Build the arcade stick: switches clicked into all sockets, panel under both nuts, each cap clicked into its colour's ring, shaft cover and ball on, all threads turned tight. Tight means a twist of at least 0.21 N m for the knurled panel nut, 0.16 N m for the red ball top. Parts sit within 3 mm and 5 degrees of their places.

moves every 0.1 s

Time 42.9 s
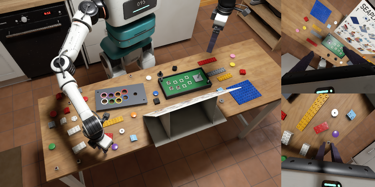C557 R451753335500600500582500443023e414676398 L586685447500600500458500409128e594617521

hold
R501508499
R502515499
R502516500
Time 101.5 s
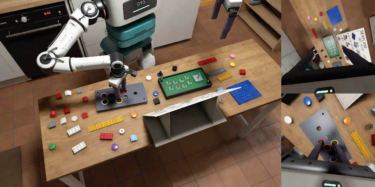C557 R469750415500600500456500410054e395678407 L586663447500600500508500400128e586607521

R500508501500498500500
R500514501500496500500
R500514501500497500500
R499511501
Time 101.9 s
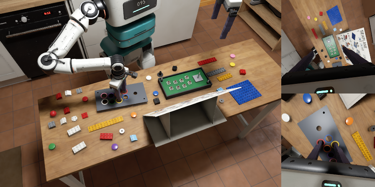C557 R469755415500600500459500409054e395680407 L586663447500600500508500400128e586607521

R500506500
hold
R500500500
hold
hold
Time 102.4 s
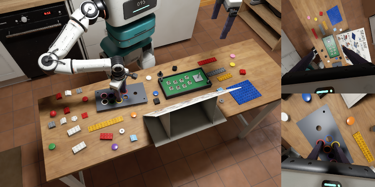C557 R469757415500600500459500409054e395680407 L586663447500600500508500400128e586607521

R500502500
R500503500500499500500
R500503500
R500503500
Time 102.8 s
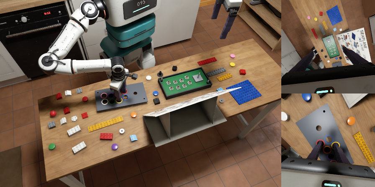C557 R469758415500600500460500408054e395680408 L586663447500600500508500400128e586607521

hold
hold
R500501500500500500460
R500500500500500500460
R500500500500500500460
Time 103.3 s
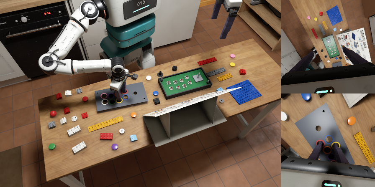C557 R469758415500600500460500408048e396681408 L586663447500600500508500400128e586607521

R500500500500500500460
R500500500500500500490
R500500500500500500490
R500500500500500500490
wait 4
R503486501
R509473503
R521467506e522496487
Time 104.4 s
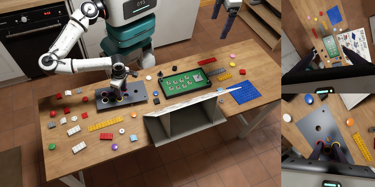C557 R471752416500600500460500408048e397680406 L586663447500600500508500400128e586607521

R532467508e536499482
R538469509500499500500
R540472510500498500500
R542476510500498500500
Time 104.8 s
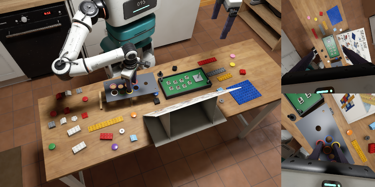C557 R487739420499600500461499408048e416680399 L586663447500600500508500400128e586607521

R544480511
R546485511500499499500e551490493
R547489512500498499500e550485496
R548493512500498499500e549490501
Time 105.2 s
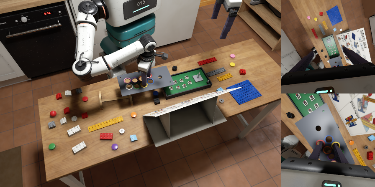C557 R507732425499600500463499407048e439677396 L586663447500600500508500400128e586607521

R548497512
R548499511500499499500
R548499511500498499500
R548499512500498499500
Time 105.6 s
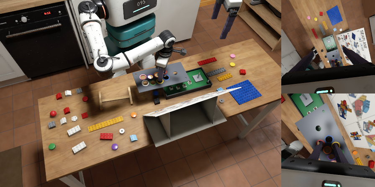C557 R528731430499600500465500406048e461675400 L586663447500600500508500400128e586607521

R548500512500498499500
R548500511
R548501511499499499500
R546506511499499498500
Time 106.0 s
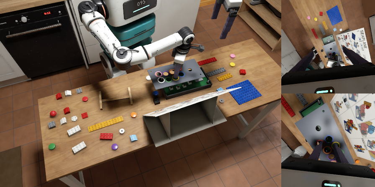C557 R550731435498600500467500405048e481673410 L586663447500600500508500400128e586607521

R542513509500499498500
R530524506500499499500
R517533503
R507532501
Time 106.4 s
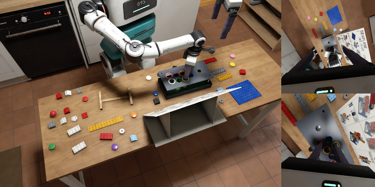C557 R563741439498600500468500405048e491675421 L586663447500600500508500400128e586607521

R502525499
R500514499
hold
hold
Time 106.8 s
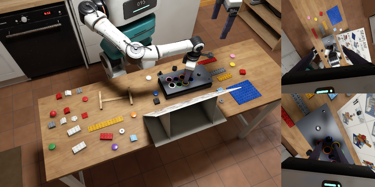C557 R564748439499600500469500405048e491678422 L586663447500600500508500400128e586607521

hold
R500500500500501499500
R500502500
R500503500
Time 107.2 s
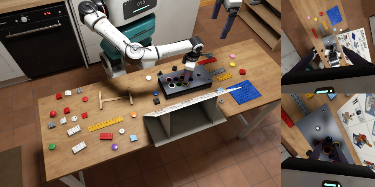C557 R564748439500600500468500405048e490679421 L586663447500600500508500400128e586607521

R500504500
R500506500
R500508500
R500506500
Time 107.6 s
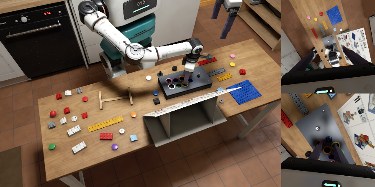C557 R564751439500600500468500405048e490680422 L586663447500600500508500400128e586607521

R500504500
R500502500
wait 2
R500501500500500500510
R500501500500500500505
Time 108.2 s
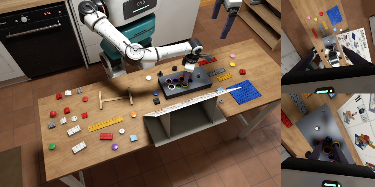C557 R564752439500600500468500405048e490680422 L586663447500600500508500400128e586607521

hold
hold
hold
hold
